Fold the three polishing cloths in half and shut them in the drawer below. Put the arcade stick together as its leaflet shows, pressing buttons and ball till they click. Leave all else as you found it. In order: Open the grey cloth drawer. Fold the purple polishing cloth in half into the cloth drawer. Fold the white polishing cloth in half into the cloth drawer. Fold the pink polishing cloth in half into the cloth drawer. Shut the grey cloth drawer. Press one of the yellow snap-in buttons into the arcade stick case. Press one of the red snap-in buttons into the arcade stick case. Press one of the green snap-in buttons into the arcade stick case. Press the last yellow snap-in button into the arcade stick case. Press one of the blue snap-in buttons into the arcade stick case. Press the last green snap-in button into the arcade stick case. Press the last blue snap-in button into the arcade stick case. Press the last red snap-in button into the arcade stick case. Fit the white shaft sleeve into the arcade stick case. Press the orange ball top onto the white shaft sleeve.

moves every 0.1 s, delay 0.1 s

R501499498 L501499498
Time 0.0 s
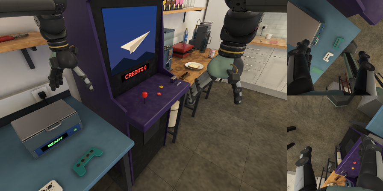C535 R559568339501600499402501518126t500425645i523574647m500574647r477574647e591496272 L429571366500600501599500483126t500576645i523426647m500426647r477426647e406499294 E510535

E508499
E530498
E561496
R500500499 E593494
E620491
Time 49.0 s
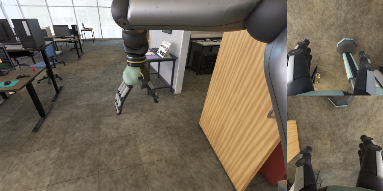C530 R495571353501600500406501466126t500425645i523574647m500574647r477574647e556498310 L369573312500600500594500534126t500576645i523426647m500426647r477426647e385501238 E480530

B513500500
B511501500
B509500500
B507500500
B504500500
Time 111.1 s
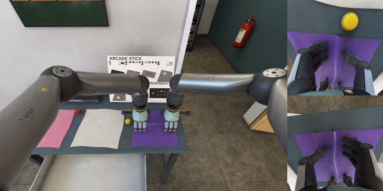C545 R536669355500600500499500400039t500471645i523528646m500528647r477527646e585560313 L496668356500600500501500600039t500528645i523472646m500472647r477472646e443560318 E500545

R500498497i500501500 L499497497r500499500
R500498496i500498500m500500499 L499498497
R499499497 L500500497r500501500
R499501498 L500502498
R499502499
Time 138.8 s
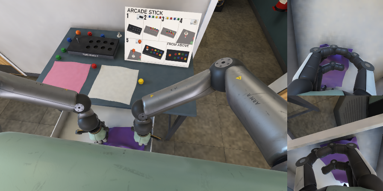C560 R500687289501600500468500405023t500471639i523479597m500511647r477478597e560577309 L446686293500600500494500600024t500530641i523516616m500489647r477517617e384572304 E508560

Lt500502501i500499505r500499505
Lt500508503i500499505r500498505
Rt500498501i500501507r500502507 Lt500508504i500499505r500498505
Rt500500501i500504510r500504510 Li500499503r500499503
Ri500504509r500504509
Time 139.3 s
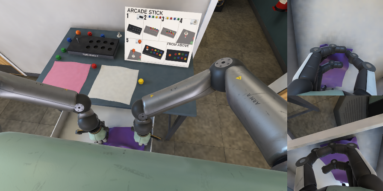C560 R499687289501600500468500405023t500470639i523479600m500511647r477479601e560577309 L446686293500600500494500600031t500537644i523515624m500489647r477514623e384572304 E508560

Ri500503508r500503508
Ri500502506r500502506
Ri500501506r500501506
Ri500501505r500501505
Ri500501505r500501505
Ri500501505r500501505
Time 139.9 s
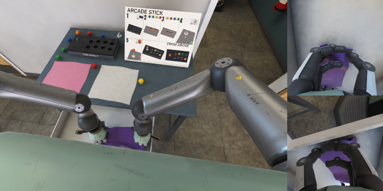C560 R499687289501600500468500405023t500470640i523483613m500511647r477483614e560577309 L446686293500600500494500600033t500539645i523514624m500489647r477514624e384572304 E508560

Ri500501505r500501505
Rt500498501i500501505r500501505
Rt500492503i500501505r500501505
Rt500491504i500502505r500501505
Ri500501504r500501504
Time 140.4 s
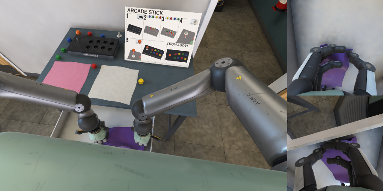C560 R499687289501600500468500405027t500466643i523485621m500511647r477485622e560577309 L446686293500600500494500600033t500539645i523514624m500489647r477514624e384572304 E508560

Rr500501502
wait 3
L501500499
R501501500 L501501499
L501501499
R501501499 L500501499
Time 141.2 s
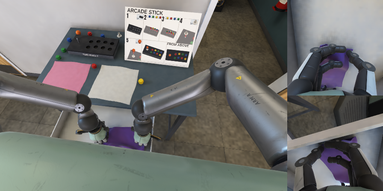C560 R499687289500600500468500405033t500460645i523486625m500511647r477486625e560577309 L446686293500600500494500600033t500539645i523514624m500489647r477514624e384572304 E508560

hold
R501501499
Rm500501500
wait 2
L501501499
L501502499
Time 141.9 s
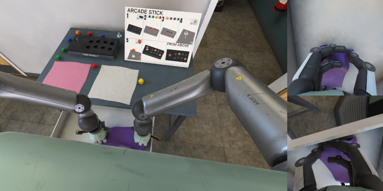C560 R499687289500600500468500405032t500460645i523486625m500511646r477486625e560577309 L446687293500600500494500600032t500539645i523514624m500490646r477514624e384572304 E508560

hold
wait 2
Lt500484500m500507497
Lt500482500
Lt500482499
Lt500482499
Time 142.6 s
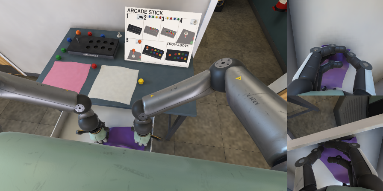C560 R499687289500600500468500405032t500460645i523486625m500511646r477486625e560578309 L446687294500600500494500600012t500526645i523514624m500496643r477514624e384572304 E508560

Lt500483498
Lt500484498
Lt500484497
Lt500484496
Lt500483495
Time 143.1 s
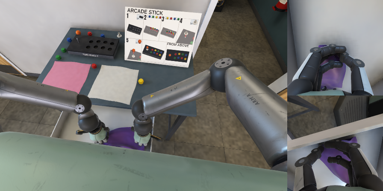C560 R499687289500600500468500405032t500460645i523486625m500511646r477486625e560577309 L446687294500600500494500600000t500509645i523514624m500492644r477514624e384573304 E508560

hold
hold
hold
Rt500510500m500492497
Rt500515502
Rt500518500
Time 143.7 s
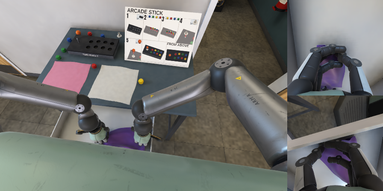C560 R499687289500600500468500405026t500464645i523486625m500507645r477486625e560578309 L446687294500600500494500600000t500506645i523514624m500489645r477514624e384572304 E508560

Rt500519499
Rt500520497
Rt500519496
Rt500516496
hold
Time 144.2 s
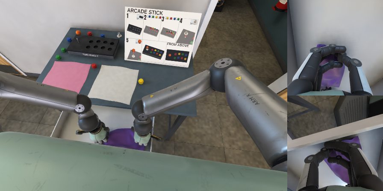C560 R499687289501600500468500405000t500487644i523486625m500505644r477486625e559578309 L446687294500600500494500600000t500506645i523514624m500489645r477514624e384572304 E508560

hold
hold
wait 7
R500498499 L500498499
R500495499 L500495499
R501491499 L501492499
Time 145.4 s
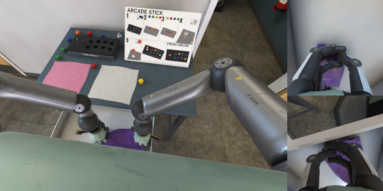C560 R499686289501600500468500405000t500490644i523486625m500507645r477486625e560577309 L446686293500600500494500600000t500506645i523514624m500489645r477514624e384572304 E508560

R501489499 L501489499
R500488499500499501500 L502487500500501500500
R500487499 L502486500500502500500
R501486499500498500500 L501486500500502500500
R500486500500497500500 L501486501500503500500e501489504
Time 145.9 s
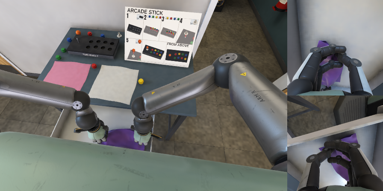C560 R500681289500600500469500405000t500490644i523486625m500508645r477486625e561574310 L446680294500600500496500600000t500506645i523514624m500489645r477514624e383569304 E508560

R499486499500497500500 L502486501500503501500e502491506
R500487499500497500500 L502486501500503501500e501493504
R500487499500497500500 L502487500500503500500e500494501
R500488499500498500500 L502488500500503500500e499494501
R500490499500498500500 L501489500500503500500e501494501
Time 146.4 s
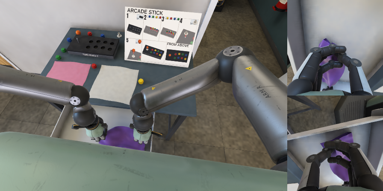C560 R499673289500600500475500403000t500491644i523486625m500508645r477486625e561568311 L447672294500600500502500600000t500506645i523514624m500489645r477514624e383565305 E508560

R501492499 L501492500
R501495499500499500500 L501495499500501500500
L501498499
hold
hold
hold
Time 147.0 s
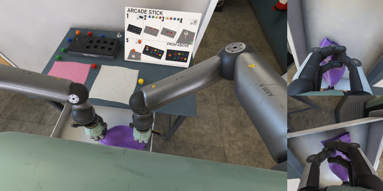C560 R499671289500600500476500403000t500491644i523486625m500508645r477486625e561567311 L447670295500600500504500600000t500506645i523514624m500489645r477514624e383563305 E508560

hold
R501496500 L501496500
R501493501500499500500 L501493502500501500500
R501490502 L501490504500502500500
R502489502500498500500 L501489504501502500500
R503486503 L502487505501502500500
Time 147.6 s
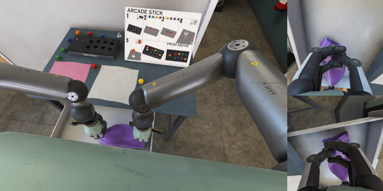C560 R499668290500600500477500403000t500491644i523486625m500508645r477486625e561565312 L447667296500600500506500600000t500506645i523514624m500489645r477514624e382562305 E508560

R503485504500498500500 L502485506500503500500
R503482505500497500500 L502483508500503500500
R503481505500497500500e503483502 L501481508500503501500
R503480506501497500500e503481502 L502480508500503501500
R503479507500497500500e503475502 L502480509500503500500
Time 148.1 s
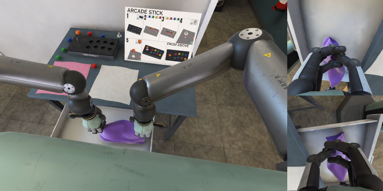C560 R501659293500600500482500402000t500491644i523486625m500508645r477486625e564558313 L448658300500600500512500599000t500502644i523514624m500488646r477514624e382556306 E508560

R503480508e500470502 L502480510500502500500
R503480508500499500500e503474500 L502480510500502500500
R503480508 L503480510t500494497
R503480510 L504480510
R504481511 L504481511
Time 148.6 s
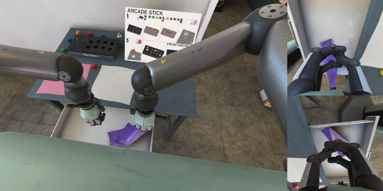C560 R502647299500600500485500401000t500491644i523486625m500509645r477486625e566544313 L449647307500600500515500599000t500500642i523514624m500488647r477514624e381549306 E508560

R504482510 L503481510
R503481510 L503481511e502481502
R502481510e503478497 L503481511e505477503
R503481511e501472496 L504480511e504481502
R503481510e503477496 L504481510e503486501
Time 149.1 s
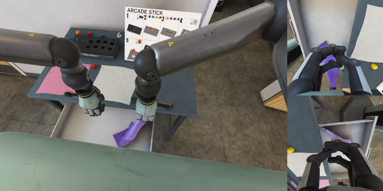C560 R503638304500600500485500401000t500491644i523486625m500509645r477486625e569536312 L450637313500600500515500599000t500500643i523514624m500488647r477514624e382541306 E508560

R503483509 L503483510e504485501
R503484509 L503483510e503481500
R503486508 L503485508e503485500
R503487506 L502487506
R502489505 L502489505
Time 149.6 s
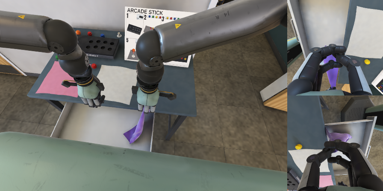C560 R504629310500600500485500401000t500492644i523486625m500509645r477486625e571527310 L451628318500600500515500599000t500500643i523514624m500488647r477514624e384531306 E508560

R502490504 L502491504
R502492503 L502492503
R502495502 L502494502e502491500
L502497501
hold
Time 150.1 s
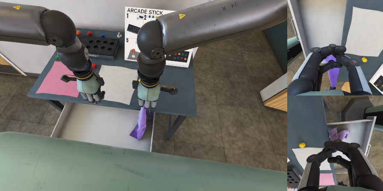C560 R505626312500600500485500401000t500492644i523486625m500509645r477486625e572525309 L452625320500600500515500599000t500500643i523514624m500488647r477514624e385529306 E508560

hold
R500499499
hold
hold
hold
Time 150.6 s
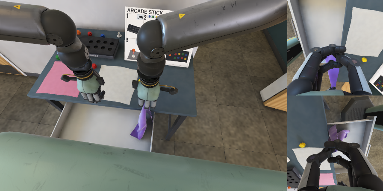C560 R505626312500600500485500401000t500492644i523486625m500509645r477486625e572525309 L452625320500600500515500599000t500500643i523514624m500488647r477514624e385528306 E508560

hold
hold
hold
hold
hold
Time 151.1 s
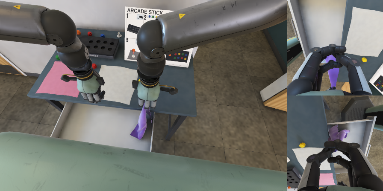C560 R505626312500600500485500401000t500492644i523486625m500509645r477486625e572525309 L452625320500600500515500599000t500500643i523514624m500488647r477514624e385528306 E508560

hold
hold
hold
hold
hold
hold
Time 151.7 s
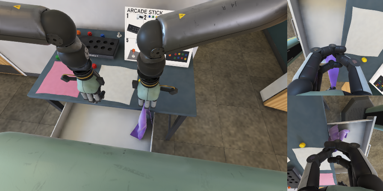C560 R505626312500600500485500401000t500492644i523486625m500509645r477486625e572525309 L452625320500600500515500599000t500500643i523514624m500488647r477514624e385528306 E508560

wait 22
R500496499
R500492499
R499490499
R498488499
R498486499
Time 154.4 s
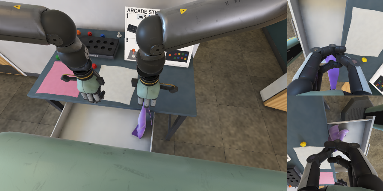C560 R504622312500600500485500401000t500492644i523486625m500509645r477486625e572523309 L452625320500600500515500599000t500500643i523514624m500488647r477514624e385528306 E508560

R498484499e496481494
R497481499e494475492
R495479498e495480493
R494479497e496487495
R494479497e496489495
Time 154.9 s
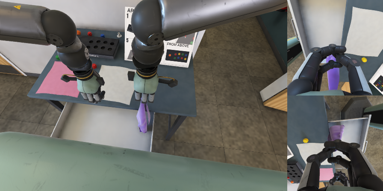C560 R502612312500600500484500401000t500492644i523486625m500509645r477486625e570513305 L452625320500600500515500599000t500500643i523514624m500488647r477514624e385528306 E508560

R493480497
R493481496
R492481494
R492483494
R493485495e492485493
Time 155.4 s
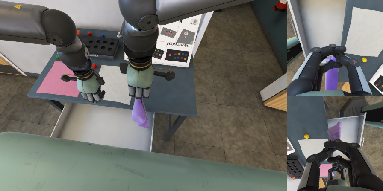C560 R497602311500600500485500401000t500492644i523486625m500509645r477486625e568508303 L452625320500600500515500599000t500500643i523514624m500488647r477514624e385528306 E508560

R494487496500499500500e492480490
R495488496e494485492
R496490496
R497492497
R499495498 L501499499
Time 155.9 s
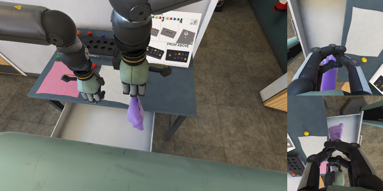C560 R494596309500600500485500401000t500492644i523486625m500509645r477486625e565501299 L452625320500600500515500599000t500500643i523514624m500488647r477514624e385528306 E508560

R500497498
hold
hold
hold
hold
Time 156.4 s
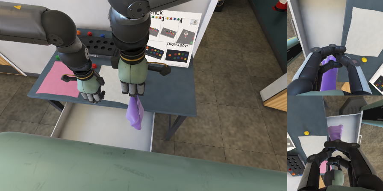C560 R494595309500600500485500401000t500492644i523486625m500509646r477486625e564500299 L452625320500600500515500599000t500500643i523514624m500488647r477514624e385528306 E508560

hold
hold
hold
hold
hold
